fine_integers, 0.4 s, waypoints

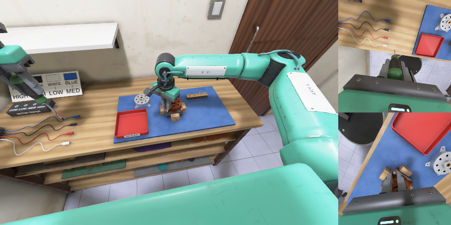R 534 -70 108, 0 0 -100, 70 71 0, 15. L 492 349 302, 0 0 -100, -2 -100 0, 29. Base. Head -10 50. Camera 131 -12 549, 63 -11 -77, -17 -98 0
53402,-7020,10845,-11898,-29056,-56,1465,49241,34873,30154,31404,-277,-37,2874,0,0,0,-1748,8711

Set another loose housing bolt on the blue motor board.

53382,-7155,7779,-11901,-29050,-46,1465,49272,34874,30158,31403,-277,-39,0,1,0,3,-1744,8711
